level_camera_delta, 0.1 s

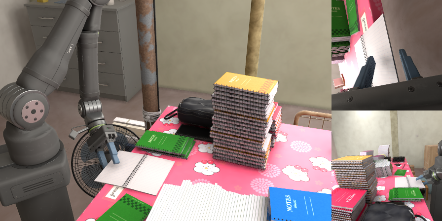R -206 674 857, 37 58 -72, -65 72 25, 50. Camera 679, -2 48 87, 100 4 0

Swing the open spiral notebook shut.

R513490496500501500500
